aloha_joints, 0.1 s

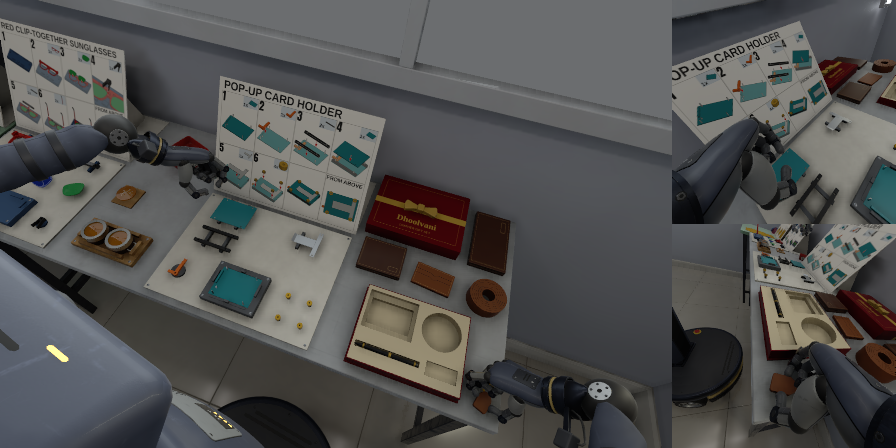R joints 11 70 -25 86 114 -78 -65, 380 -402 0, -31 14 -94, 40 92 0, 13, tips 17 26 107, 17 65 108, 6 44 67, -10 40 59, -21 40 54. L joints 65 79 -73 105 106 -45 4, 501 301 140, -14 -41 -90, -94 34 0, 9, tips 17 -30 107, 17 -64 108, 7 -43 74, -10 -40 66, -22 -39 59. Torso joints 690. Base. Camera 135 -165 785, 53 22 -82, 44 -90 4
[1.139, 1.374, -1.266, 1.834, 1.858, -0.792, 0.077, 0.10, 0.017, -0.030, 0.107, 0.017, -0.064, 0.108, 0.007, -0.043, 0.074, -0.010, -0.040, 0.066, -0.022, -0.039, 0.059, 0.197, 1.224, -0.430, 1.494, 1.982, -1.358, -1.139, 0.14, 0.017, 0.026, 0.107, 0.017, 0.065, 0.108, 0.006, 0.044, 0.067, -0.010, 0.040, 0.059, -0.021, 0.040, 0.054, 0.690, 0.000, 0.000, 0.000]

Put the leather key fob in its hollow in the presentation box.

[1.139, 1.375, -1.266, 1.835, 1.859, -0.791, 0.077, 0.09, 0.018, -0.030, 0.107, 0.017, -0.064, 0.108, 0.007, -0.044, 0.074, -0.010, -0.040, 0.065, -0.021, -0.039, 0.059, 0.133, 1.292, -0.387, 1.580, 2.028, -1.272, -1.060, 0.11, 0.017, 0.027, 0.106, 0.018, 0.061, 0.106, 0.006, 0.044, 0.066, -0.010, 0.042, 0.058, -0.021, 0.041, 0.053, 0.690, 0.000, 0.000, 0.000]
